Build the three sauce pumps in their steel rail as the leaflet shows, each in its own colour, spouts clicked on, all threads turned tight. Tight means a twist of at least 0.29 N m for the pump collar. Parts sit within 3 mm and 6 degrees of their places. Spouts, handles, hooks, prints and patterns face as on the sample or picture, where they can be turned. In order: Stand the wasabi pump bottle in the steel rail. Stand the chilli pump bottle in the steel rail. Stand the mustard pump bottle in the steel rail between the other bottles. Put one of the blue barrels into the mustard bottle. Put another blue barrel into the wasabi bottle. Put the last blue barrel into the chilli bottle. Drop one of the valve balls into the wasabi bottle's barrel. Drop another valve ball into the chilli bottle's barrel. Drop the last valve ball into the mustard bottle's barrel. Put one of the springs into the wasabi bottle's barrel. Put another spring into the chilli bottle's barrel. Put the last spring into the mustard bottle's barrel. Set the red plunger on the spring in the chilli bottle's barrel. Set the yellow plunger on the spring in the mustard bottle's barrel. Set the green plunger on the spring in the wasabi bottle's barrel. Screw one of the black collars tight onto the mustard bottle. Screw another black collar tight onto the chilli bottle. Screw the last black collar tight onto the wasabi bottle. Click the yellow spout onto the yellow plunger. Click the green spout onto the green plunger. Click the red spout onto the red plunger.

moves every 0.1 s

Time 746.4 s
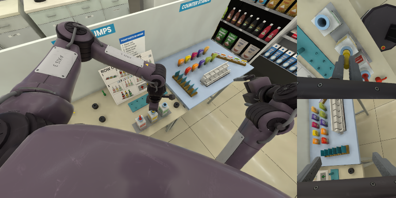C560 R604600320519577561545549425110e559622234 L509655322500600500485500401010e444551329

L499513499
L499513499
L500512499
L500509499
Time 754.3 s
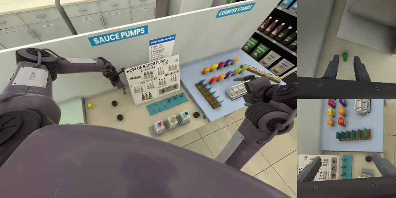C560 R604600320519577561545549425110e559622234 L449680380520597515558500419031e410563316

L498518498
L499521499
L500519498
L500514498
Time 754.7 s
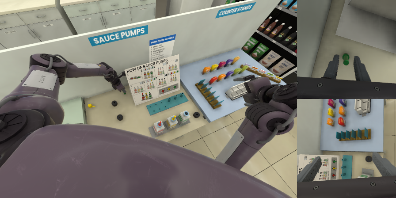C560 R604600319519577561545549425110e559622234 L448689379520597514558500418031e414568317

L501506498
hold
L501499499
L500499499500500500469
hold
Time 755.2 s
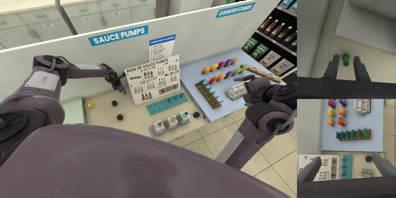C560 R604600319519577561545549425110e559622234 L448690379520597514558500419031e415570317

hold
hold
hold
hold
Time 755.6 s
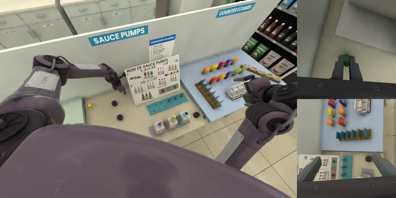C560 R604600319519577561545549425110e559622234 L448690379520597514558500419011e415570317

hold
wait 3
L501488497
L500478493500499501500
L498476480
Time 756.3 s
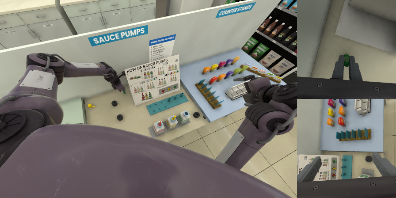C560 R604600319519577561545549425110e559622234 L448685378520597515559500419010e411567316

L497479464500499500500e471481486
L496483454
L496488452500499499500
L496492452499498500500
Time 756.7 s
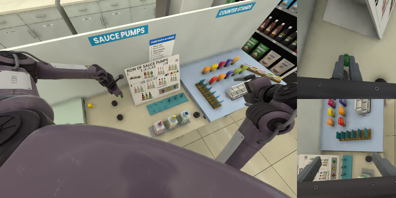C560 R604599319519577562545549425110e559622234 L447678363519597515560501420010e397559307

L496496456
L498501467
L499505478500499500500
L500504489
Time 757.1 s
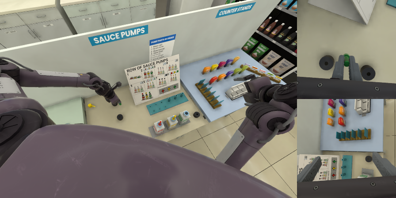C560 R604599320519577561545549425110e560622235 L445678346519597515561500421010e391558300

hold
hold
hold
hold
B496492493
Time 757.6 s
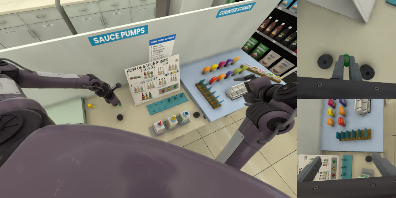C560 R604599320519577561545549425110e559622235 L445678345519597515562500421010e390558300

B490478482
B484464471
B480456464
B479453461
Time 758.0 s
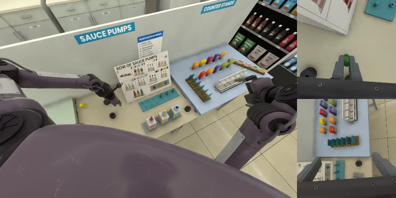C561 R606599318519577561545548425110e560622234 L447678344519597515562500421010e392558298

B480457464
B485467473
B492482485
hold
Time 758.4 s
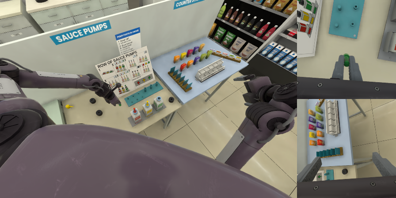C560 R603600321518576562545550426110e556623237 L444678347518597516562501421010e387559302

hold
hold
hold
hold
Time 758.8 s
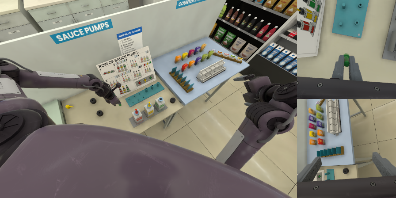C561 R604599320519577561546548425110e561622233 L446679345519597515562500421010e392558299

hold
hold
hold
hold
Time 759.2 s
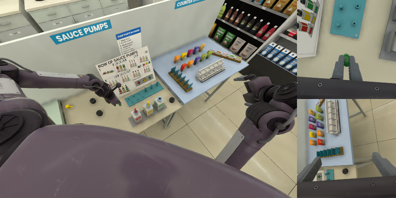C560 R604599320519577562545549425110e559622235 L445678346519597515562501421010e390558300

hold
L494501494500498500500
L487504488500495500500
L481507483501493499500
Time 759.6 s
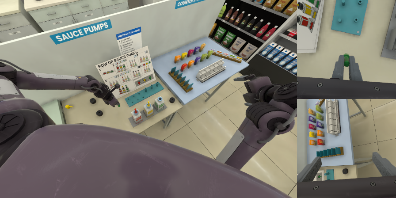C560 R604599320519577561545549425110e559622234 L442680343518597516564500424010e389558297

L477510482501492499500
L481510485500493500500
L488508490500495500500
L495505495
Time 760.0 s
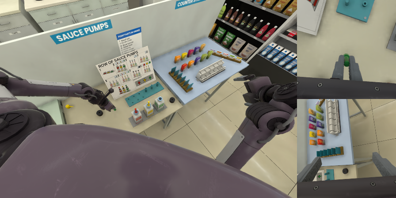C560 R604599320519577561545549425110e560622235 L435684338518597518571500430010e386558293

hold
L501499499
hold
hold
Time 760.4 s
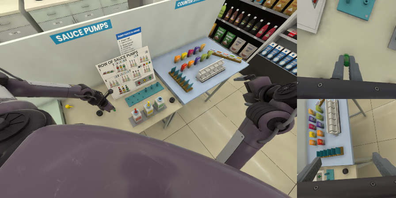C560 R604599320519577561545549425110e559622235 L434685337517597518572500431010e386558293

L501503499
L501508499
L501510498
L500510499
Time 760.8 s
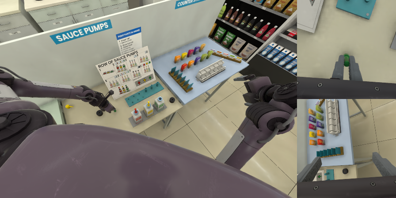C560 R604599320519577561545549425110e560622235 L434688337518597518572500431010e387560294

hold
L500501499500500501521
hold
L501499498500500500500
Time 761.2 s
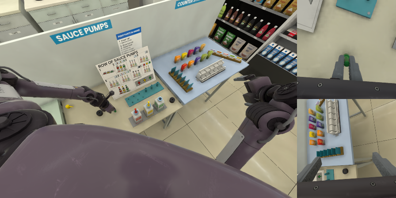C560 R604599320519577561545549425110e560622235 L434690337517597518572500431010e388561295

hold
hold
hold
hold
hold
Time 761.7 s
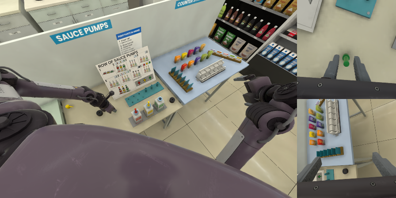C560 R604599320519577561545549425110e560622235 L434690337517597518572500431031e388561295

L501488499
L501477499499500501500
L500476499496502504500
L499481499493503507500
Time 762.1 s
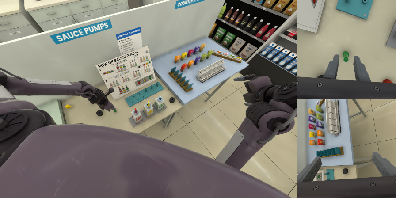C560 R604599320519577561545549425110e560622235 L434682337515598515571500430031e386558293

L499488499492504509500
L500494499491504510500
L499496498493504509500e515501520
L500495497495504506500
